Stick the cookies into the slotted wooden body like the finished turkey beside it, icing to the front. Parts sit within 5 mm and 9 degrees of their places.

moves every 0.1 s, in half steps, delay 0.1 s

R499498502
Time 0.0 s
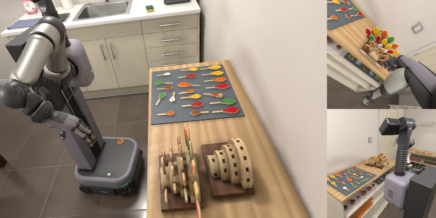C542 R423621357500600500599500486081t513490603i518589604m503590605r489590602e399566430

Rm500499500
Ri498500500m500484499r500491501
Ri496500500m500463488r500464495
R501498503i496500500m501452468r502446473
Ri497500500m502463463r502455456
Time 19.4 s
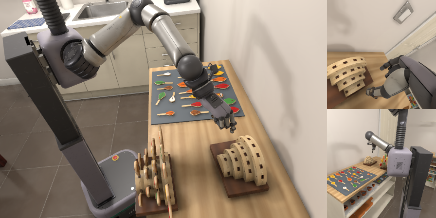C542 R535623366514599503564494423036t513506605i513573605m505537563r492534555e475560442

R557468587494434504500
R556478593494434504500
R555486599496434504500e494490499
R552496602496434504500e498498499
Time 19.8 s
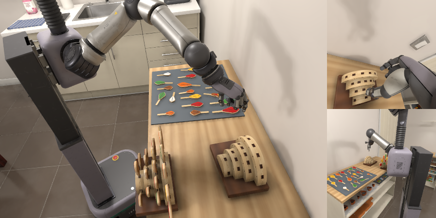C542 R545619379510599504587493452037t513506605i513573605m505537563r492534555e473556442

R549506603496434504500e503504499
R545518601495434502500e507508495
R542526599495434502500
R537538595494436504500
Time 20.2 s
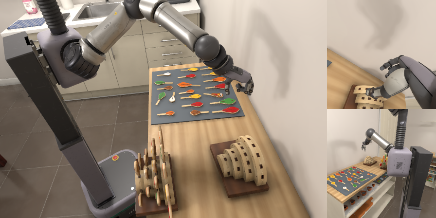C542 R553620396506600504599495487037t513506605i513573605m505537563r492534555e473557442

R531548589496436504500
R523558583496434504500
R518568576496434504500
R512586566496436503500e530552479
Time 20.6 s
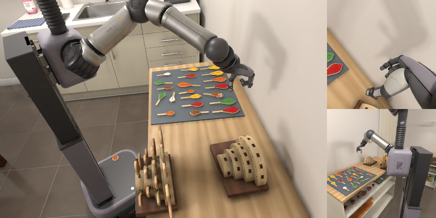C542 R558628410502600502597497523037t513506605i513573605m505537563r492534555e477562439

R506598555496442503500
R504602540497456501500
R502598528497472501500
R501580516
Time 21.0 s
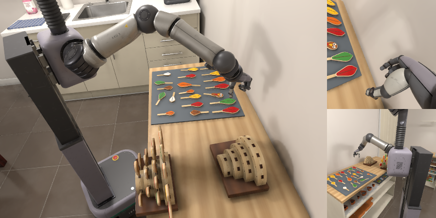C542 R560644418500600500586500551037t513506605i513573605m505537563r492534555e482571436

R497562510
R497536505
R496518503
hold
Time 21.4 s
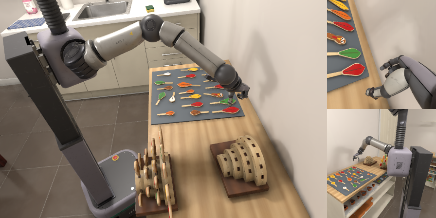C542 R560654420500600500584500555037t513506605i513573605m505537563r492534555e483576435

hold
hold
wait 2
B498500503
B494498510
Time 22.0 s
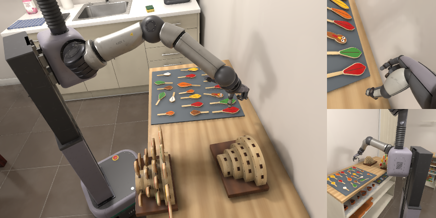C542 R560654420500600500584500554037t513506605i513573605m505537563r492534555e483576435

B487495522
B480492534
B473489545
B468486554
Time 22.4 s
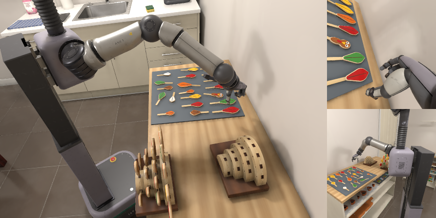C542 R558654428500600500580500560037t513506605i513573605m505537563r492534555e479576437

B463484563
B460482570
B457480575
B455479579
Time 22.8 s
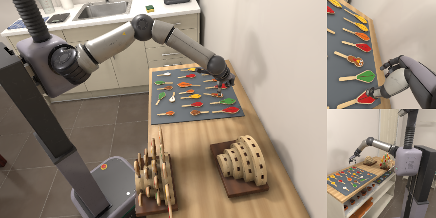C542 R549654448500600500567500574037t513506605i513573605m505537563r492534555e471576442

B453479580
B454479580
B455480578
B457481575
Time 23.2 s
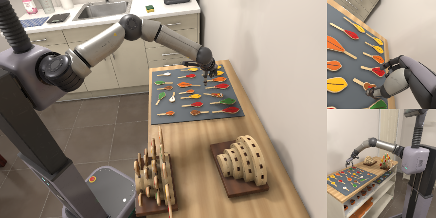C542 R534654468500600500548500588037t513506605i513573605m505537563r492534555e459576445

B460482569
B464484562
B469487554
B475489544
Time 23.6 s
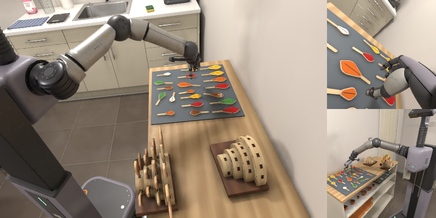C542 R518654483500600500530500596037t513506605i513573605m505537563r492534555e449576445

B481492533
B488495521
hold
hold
